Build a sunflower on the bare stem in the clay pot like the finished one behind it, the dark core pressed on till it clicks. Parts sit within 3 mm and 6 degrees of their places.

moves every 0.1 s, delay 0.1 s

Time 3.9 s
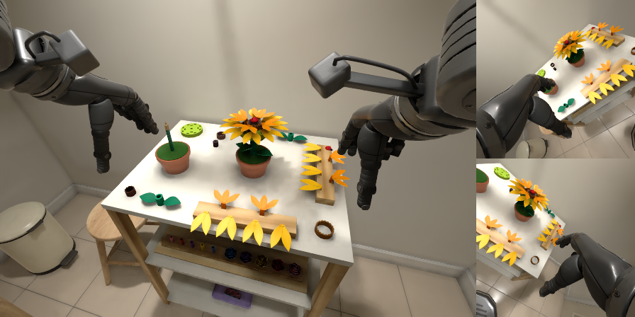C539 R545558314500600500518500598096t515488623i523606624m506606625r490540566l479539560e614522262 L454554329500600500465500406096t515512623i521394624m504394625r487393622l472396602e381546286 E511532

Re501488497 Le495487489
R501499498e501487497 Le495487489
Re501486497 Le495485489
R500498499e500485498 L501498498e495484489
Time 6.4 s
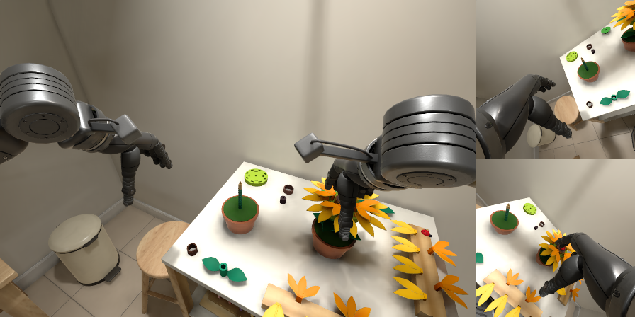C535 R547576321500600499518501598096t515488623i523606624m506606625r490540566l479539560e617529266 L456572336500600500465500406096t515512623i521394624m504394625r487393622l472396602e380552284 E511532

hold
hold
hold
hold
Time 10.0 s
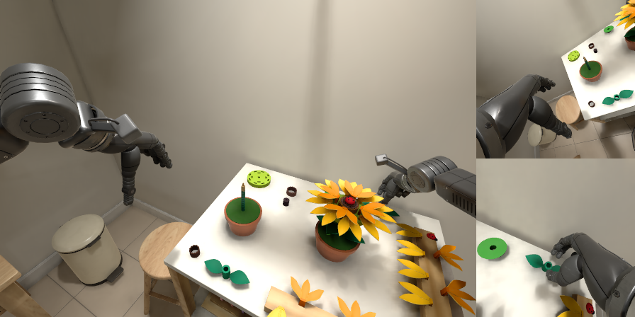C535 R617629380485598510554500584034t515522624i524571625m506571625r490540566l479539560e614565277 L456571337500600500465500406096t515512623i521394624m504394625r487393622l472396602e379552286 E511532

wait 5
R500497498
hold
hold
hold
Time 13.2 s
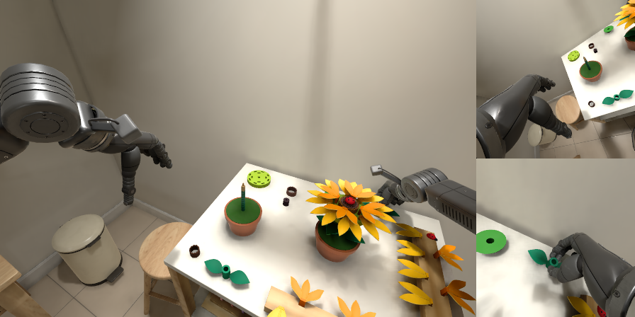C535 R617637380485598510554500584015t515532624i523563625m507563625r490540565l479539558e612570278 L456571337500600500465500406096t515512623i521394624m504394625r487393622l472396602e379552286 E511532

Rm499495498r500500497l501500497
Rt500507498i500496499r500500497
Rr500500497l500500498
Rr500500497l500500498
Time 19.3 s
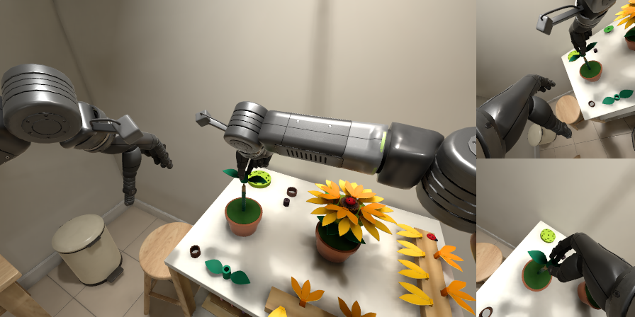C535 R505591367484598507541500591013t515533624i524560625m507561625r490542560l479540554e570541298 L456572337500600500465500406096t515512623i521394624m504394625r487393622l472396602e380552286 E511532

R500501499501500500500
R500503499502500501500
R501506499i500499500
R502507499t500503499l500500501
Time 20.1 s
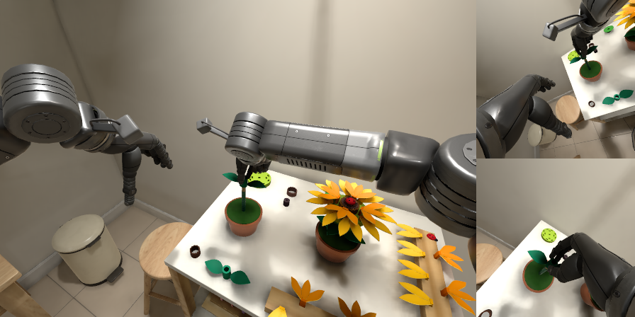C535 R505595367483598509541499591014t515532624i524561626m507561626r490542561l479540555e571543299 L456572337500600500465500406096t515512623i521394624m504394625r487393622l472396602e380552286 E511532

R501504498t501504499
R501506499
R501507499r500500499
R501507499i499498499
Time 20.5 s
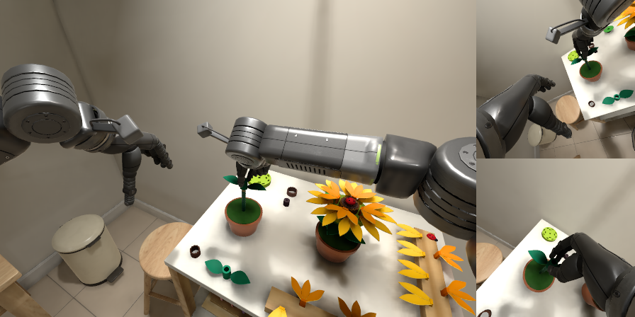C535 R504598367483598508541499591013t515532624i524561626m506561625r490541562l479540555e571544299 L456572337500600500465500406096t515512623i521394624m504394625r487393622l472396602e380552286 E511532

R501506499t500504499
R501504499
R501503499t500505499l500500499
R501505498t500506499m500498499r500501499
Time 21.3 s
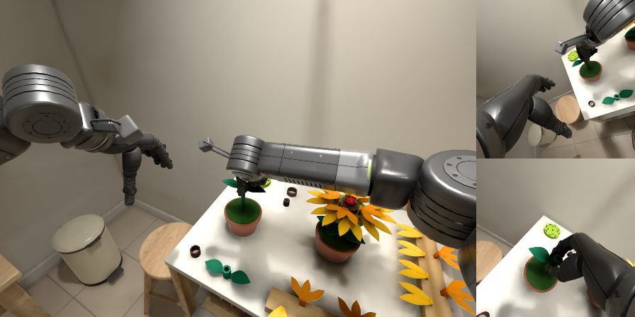C535 R504608368483598509541499591010t516534624i523559625m506559625r490542559l478540554e571549300 L456572337500600500465500406096t515512623i521394624m504394625r487393622l472396602e380552286 E511532

R501536498t499500500i501502501m500502501r500499505l500499503
R501538498t498500500r500499507
R501502505499500500500r500499509
R501501505499500502500r500500509l501500502
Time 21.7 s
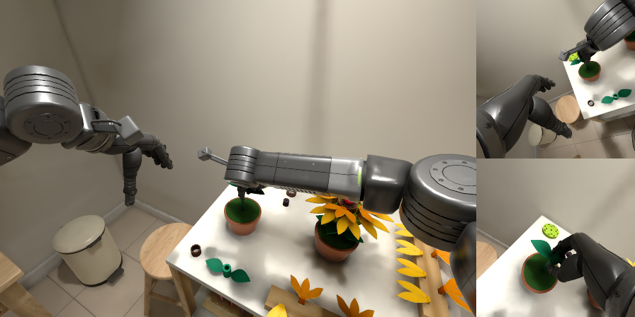C534 R505610370488599512541494591011t515534624i524560625m506560625r490539559l478540556e569551303 L456572338500600501465501406096t515512623i521394624m504394625r487393622l472396602e380553289 E511532

Rr500501509
Rr500501507l501500502
Rt501503500r500502503
Rt502503500l500500502
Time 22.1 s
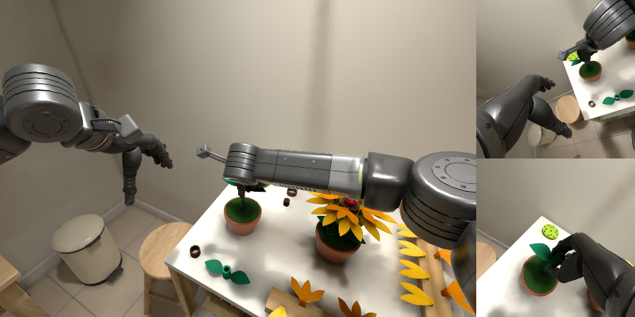C535 R505609369487599512541494591014t513531624i524560625m506560625r490539567l479540558e568550300 L456572337500600500465500406096t515512623i521394624m504394625r487393622l472396602e380552286 E511532

R501501499
R501500500t502503500
R501500500500500500500t503503500r500501501l500499501
Rr500501500
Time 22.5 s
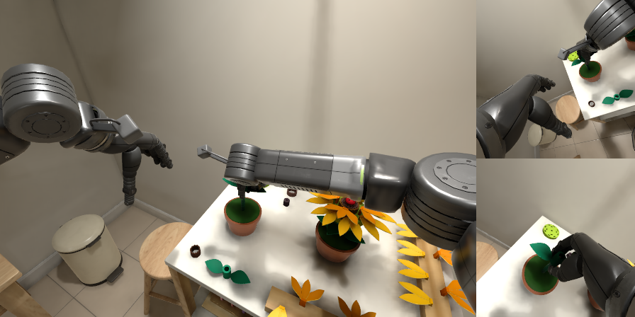C535 R505609369486598512541495591012t514533625i524560625m506560625r490540568l479540559e569550300 L456572337500600500465500406096t515512623i521394624m504394625r487393622l472396602e380552286 E511532

Rt503502499
Rr499501500
hold
Rt501498499i500504500m500505500r500500499
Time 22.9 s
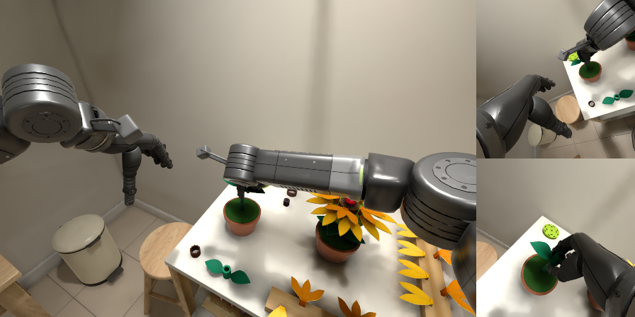C535 R505609368487598512541495591013t516532625i524560625m506560625r490541567l478539560e569550300 L456572337500600500465500406096t515512623i521394624m504394625r487393622l472396602e380552286 E511532

Rt501492499i500510500m500510500
Rt501485499i500515500m500515500
Rt500482499i500515500m500515500r500499500
Rt499485499
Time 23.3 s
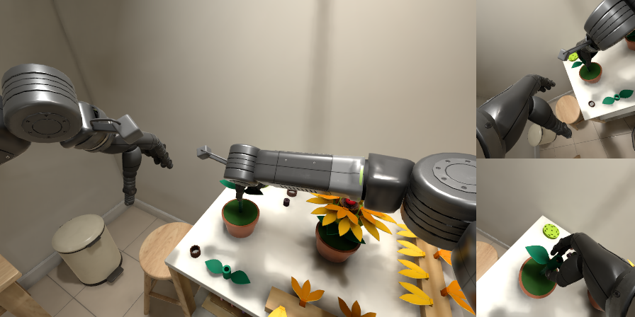C535 R505609369487598512541495591037t517520624i524573625m506572625r490541566l478539560e569550300 L456572337500600500465500406096t515512623i521394624m504394625r487393622l472396602e380552286 E511532

Rt499495500
Rt499502501
hold
hold
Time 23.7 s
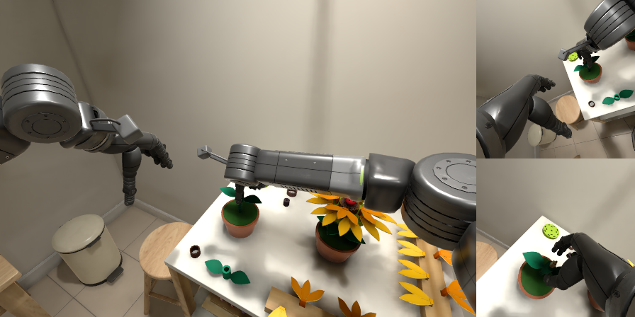C535 R505609369487598512541495591052t516512624i524579625m506580625r490540567l478539560e569550300 L456572337500600500465500406096t515512623i521394624m504394625r487393622l472396602e380552286 E511532

hold
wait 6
R500493498500500501500
R499486496
R498479495500500501500
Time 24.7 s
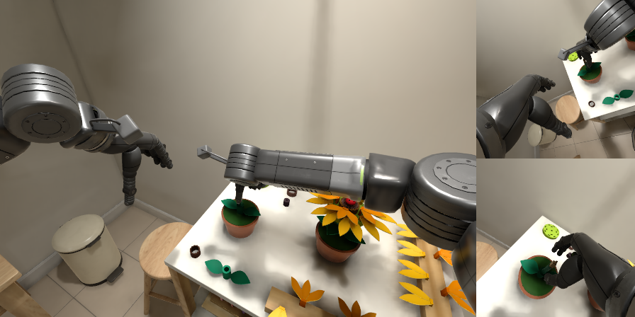C535 R505609368486598512541495591051t515514625i524579625m506580625r490540567l478539560e569550300 L456572337500600500465500406096t515512623i521394624m504394625r487393622l472396602e380552286 E511532

R498476495
R499473497
R502473496t500503500i500497500m500497500
R511484483499500499500t500505500i500495500m500495500e514486495
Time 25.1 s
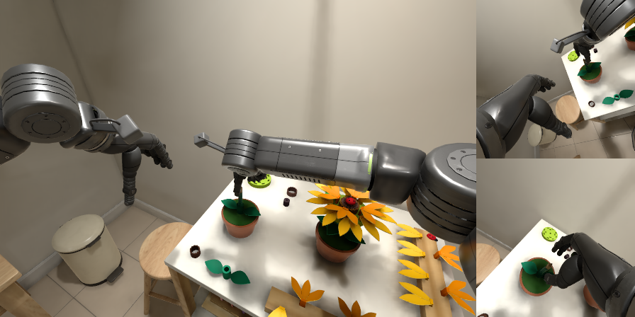C535 R504600367486598511541495591051t515514625i524579625m506580625r490540567l478539560e570546299 L456572337500600500465500406096t515512623i521394624m504394625r487393622l472396602e380552286 E511532

R520500466497500497500i500495500m500495500e523491494
R520514454497500497500t499505500i500495500m500495500e524496494
R513522449497501497500t499504500i500496500m500496500
R500527450497501496500t500502500i499499500m500499500r500500499
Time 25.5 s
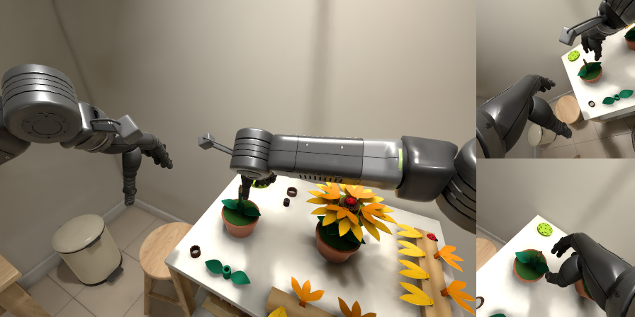C535 R509598356488599509541497591040t515519625i524574625m506574625r490540567l478539560e578542297 L456572337500600500465500406096t515512623i521394624m504394625r487393622l472396602e380552286 E511532

R489531453496500496500t501507499i499496499m500497499r500500497l501501498
R478533458496500496500t500501500i500499500m500499500r500500499l501500500e475513508
R473534464496501496500t500505499i500497500m500497500r500500499l500500499
R471532472497500497500t500498500i500501500m500501500r500500501l500500501
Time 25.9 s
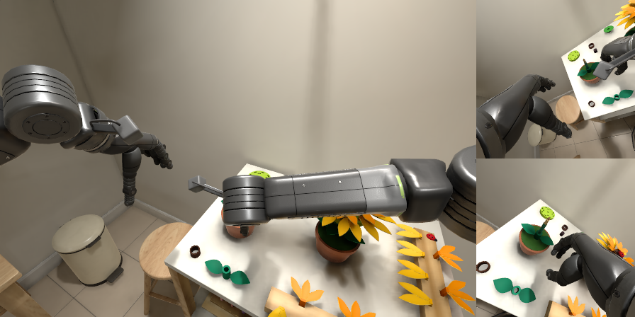C535 R506610338493600505542498591031t515524624i523570625m506571625r490540565l479539559e575546298 L456572337500600500465500406096t515512623i521394624m504394625r487393622l472396602e379552286 E511532

R473528480497500498500i500501500r500500501e468525506
R479523486498500498500e476530503
R485520491498500498500e482532501
R491516495e489526500
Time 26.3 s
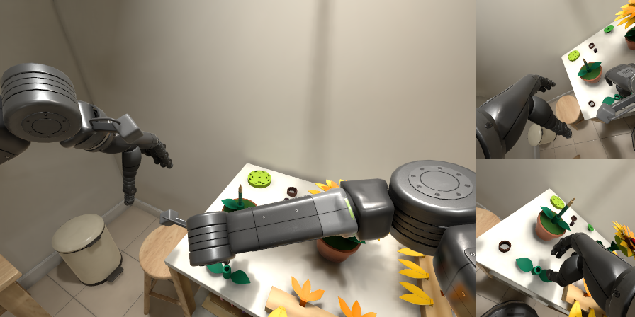C535 R495622328497600501542500591033t515523624i524571625m506572625r490540566l479539560e563556301 L456572337500600500465500406096t515512623i521394624m504394625r487393622l472396602e380552286 E511532

R495514497e493519500
R498507498500500500500e496510500
Re497506499
hold
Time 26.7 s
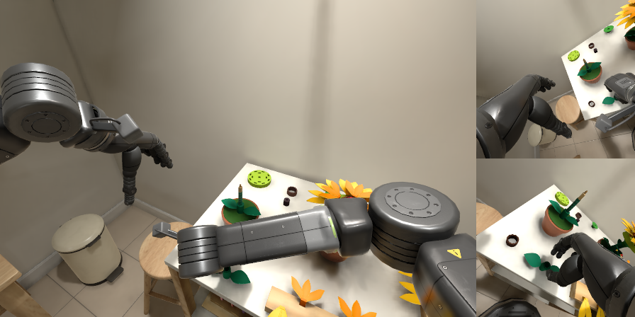C535 R492628327499600500542501591034t515522624i524571625m506572625r490540566l479539560e560563301 L456571337500600500465500406096t515512623i521394624m504394625r487393622l472396602e380552286 E511532

hold
hold
hold
hold
R501503499
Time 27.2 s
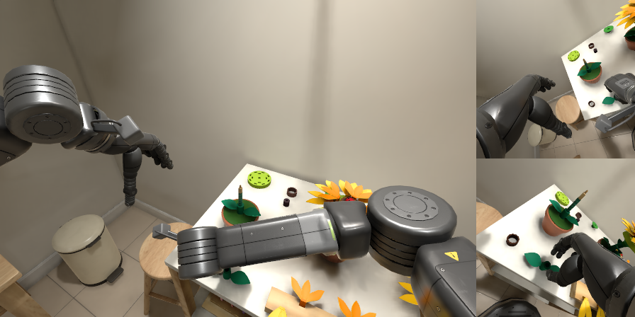C535 R492629327499600500542501591034t515522624i524571625m506572625r490540566l479539560e560565301 L456572337500600500465500406096t515512623i521394624m504394625r487393622l472396602e380552286 E511532

R501508499e499511499
R501512499e499517498
R501513498500501500500e499518498
R501514499e499520497
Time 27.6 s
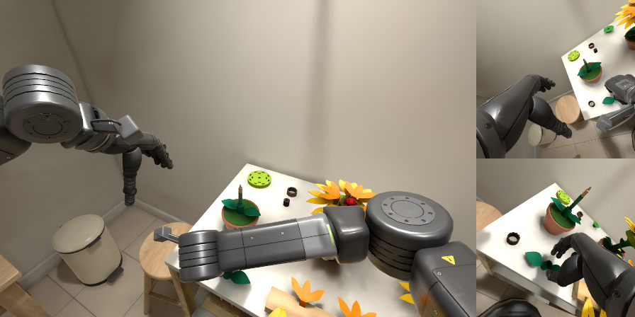C535 R492631327499600500542501591034t515522624i524571625m506572625r490540566l479539560e560568300 L456572337500600500465500406096t515512623i521394624m504394625r487393622l472396602e380552286 E511532

R501515499e499524495
R501510499e500517496
Re499508498
hold
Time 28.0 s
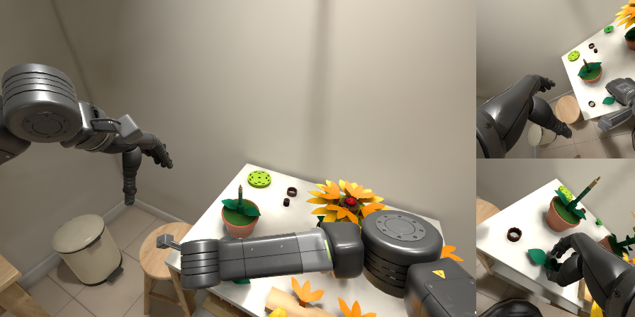C535 R493637327499600499543501590034t515522624i524571625m506572625r490540566l479539560e561576299 L456572337500600500465500406096t515512623i521394624m504394625r487393622l472396602e380552286 E511532

Rt500502500i500498500m500498500
Rt500508500i500492500m500492500
R501500499t500506500i500494500m500494500e499507498
Ri500498500m500499500r500500499l500500499e499507498
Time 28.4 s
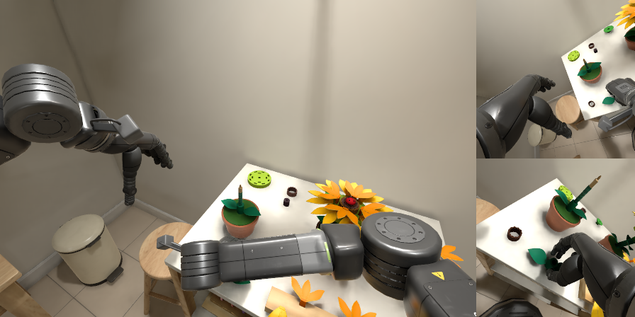C535 R493637327499600500543501590029t515525624i524568625m506569625r490540566l479539560e561576299 L456572337500600500465500406096t515512623i521394624m504394625r487393622l472396602e380552286 E511532

Rt499500500i500499500m500499500r500500501l501500500
Rt500503500i500496500m500496500r500500501
Rm500496500
Rt500504500i500496500m500496500
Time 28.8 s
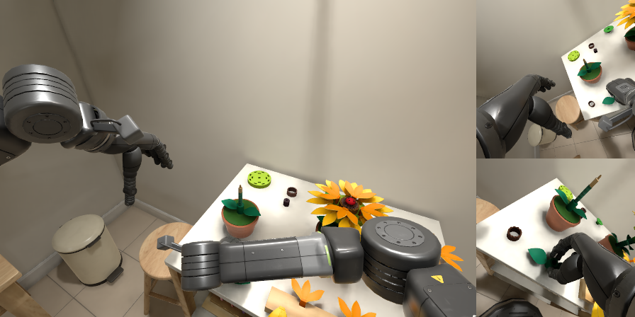C535 R493638327499600500543501590021t515529624i524564625m506565625r490540566l479539560e561578298 L456572337500600500465500406096t515512623i521394624m504394625r487393622l472396602e380552286 E511532

Rt500501500i500499500m501500500r500500499
Rt500505498i499498499m500498499r500500497l500500498
Rt501506498l500500497
Rt501507498i499496499m500496499r500500497
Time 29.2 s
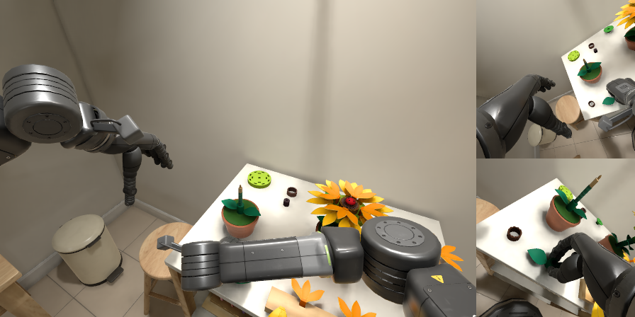C535 R493638327499600500543501590016t515531624i524562625m506563625r490540566l479539559e561578298 L456572337500600500465500406096t515512623i521394624m504394625r487393622l472396602e380552286 E511532

Rr500500497l501500497
Rr500500497
Rt500507499i500496499r500500497l500500498
Rr500500497l500500498
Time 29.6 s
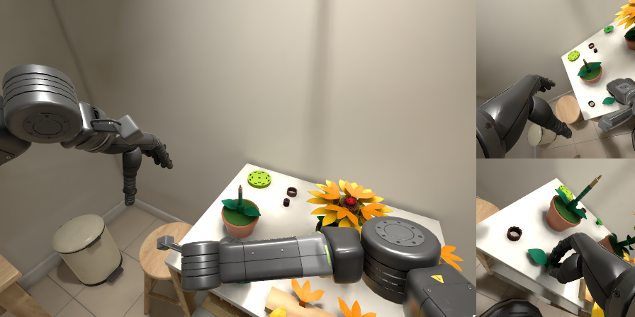C535 R493638327499600500543501590014t515532624i523561625m507562625r490540562l479539555e561578298 L456572337500600500465500406096t515512623i521394624m504394625r487393622l472396602e380552286 E511532

Rl500500498
Rt501508498i499496499m499496499r500501497l500501498
R501496499
R501490499e499501500
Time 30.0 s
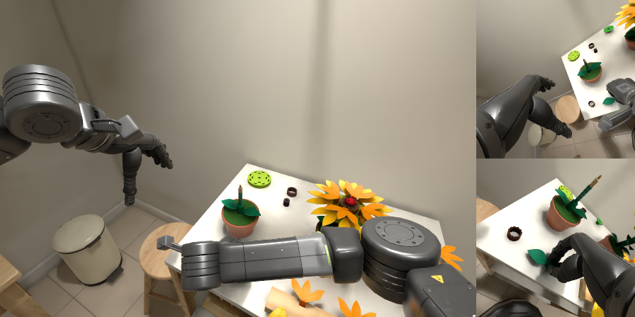C535 R493638327499600500543501590013t515533624i524561625m506562625r490540558l479540553e561578298 L456572337500600500465500406096t515512623i521394624m504394625r487393622l472396602e380552286 E511532

R501482499501496499500i500495499r499501499l500501499e503498501
R501475499501490499500e509490502
R502470501500484500500e514481503
R502467503500482501500r500502499l500501499e518477503
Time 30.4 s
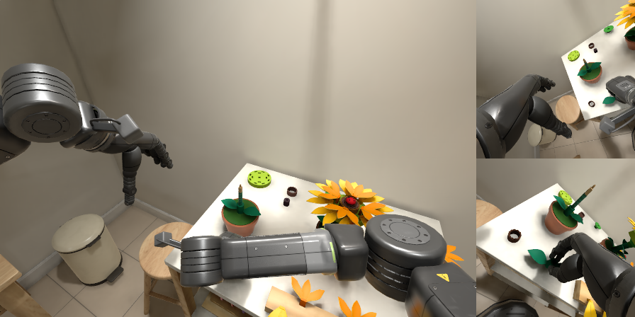C535 R493631327500600500537500593013t515533624i524560625m506561625r490541557l478541552e563576298 L456572337500600500465500406096t515512623i521394624m504394625r487393622l472396602e380552286 E511532

R502466504500481500500
R502466505500481500500t501506499i499497499r500501500
R503466507500481500500l501500501
R504467509500481501500t501505499m500498499r500500501l501499501
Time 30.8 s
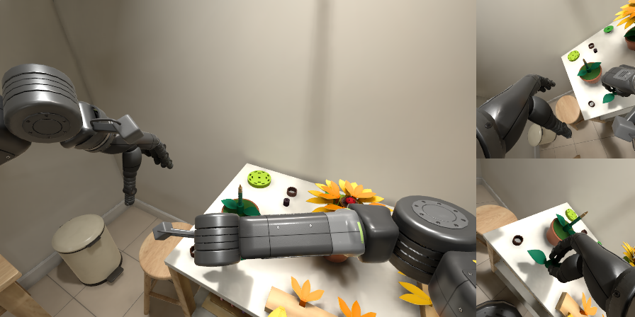C535 R493618329500600500512500599012t515533624i524560625m506561625r490543556l478542551e570567299 L456572337500600500465500406096t515512623i521394624m504394625r487393622l472396602e380552286 E511532

R504468512500480501500i500498499r500500501l501499502
R505470514500481500500t501503499m500499499r500499502
R505471517500481500500i500499499r500499502l500499502e515482497
R505472518500481500500r500499502l500499502
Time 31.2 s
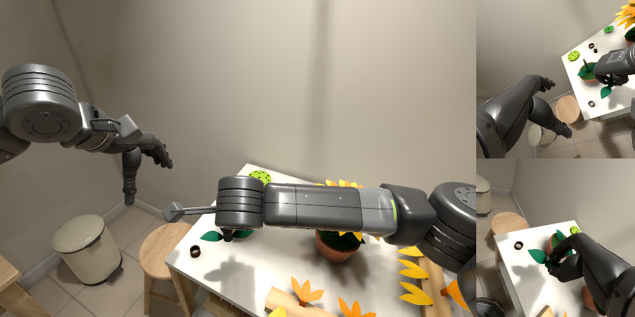C535 R494606334499600500485500599013t515533624i524560625m506561625r490542558l479541553e578560298 L456572337500600500465500406096t515512623i521394624m504394625r487393622l472396602e380552286 E511532

R506474521500481501500t501506498i499497499m500498499
R507476523500481501500t501507498i499496499m500497499r500501500l500501500
R508479525500480500500t501508498r500501498l500501498
R508482527500480500500t501507498
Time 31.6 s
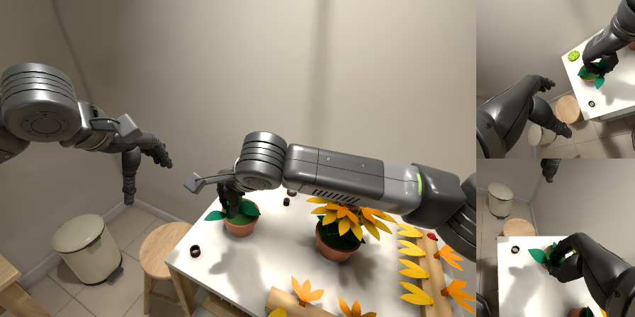C535 R496595342499600499459501591012t515533624i524560625m506561625r490542560l478540554e583555297 L456571337500600500465500406096t515512623i521394624m504394625r487393622l472396602e380552286 E511532

R508485528500481500500r500501497l500501498
R508488529501481500500
R507492528501482501500
R507496526501483501500
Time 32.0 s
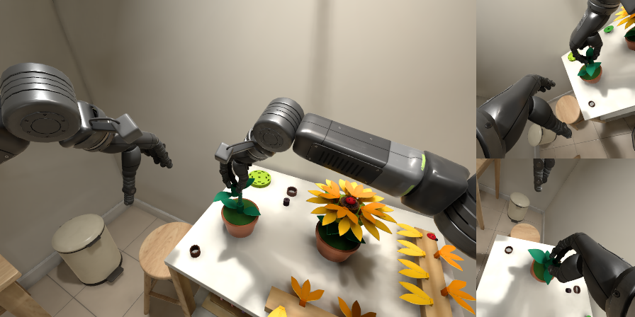C535 R499589354500600499436501577012t515533624i524560625m506561625r490543557l478542552e582555297 L456571337500600500465500406096t515512623i521394624m504394625r487393622l472396602e380552286 E511532

R507499521500486500500
R506501516500489499500
R504504511501492500500
R502505506501494500500
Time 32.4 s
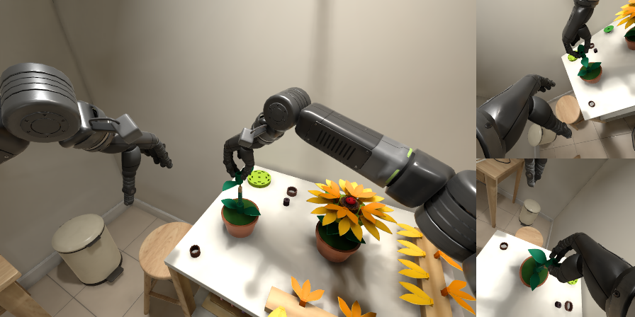C535 R502589363500600498422501562012t515534624i524560625m506561625r490543556l478542552e577556298 L456571337500600500465500406096t515512623i521394624m504394625r487393622l472396602e380552286 E511532

R502505503501496500500
hold
hold
R501498499500500500500
